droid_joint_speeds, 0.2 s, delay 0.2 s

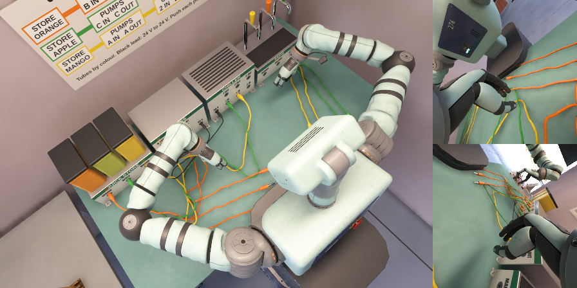R joints 44 85 -28 106 144 -84 -40, 451 -300 148, 11 1 -99, 1 100 1, 20, tips 12 23 104, 18 55 105, 4 55 105. L joints 83 59 -65 110 159 -102 -60, 372 111 143, 4 -11 -99, 92 39 -1, 20, tips 12 -23 104, 18 -55 105, 3 -56 106. Torso joints 210. Base. Camera 51 242 1104, 36 -17 -92, -64 -76 -10

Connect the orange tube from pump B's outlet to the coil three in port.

[0.00, 0.00, 0.00, 0.00, 0.00, 0.00, 0.00, 0.75, 0.000, 0.000, 0.000, 0.000, 0.000, 0.000, 0.000, 0.000, 0.000, 0.09, -0.18, -0.06, 0.28, 0.10, -0.22, -0.08, 0.75, 0.000, 0.000, 0.000, 0.000, 0.000, 0.000, 0.000, 0.000, 0.000, 0.000, 0.000, 0.000, 0.00]
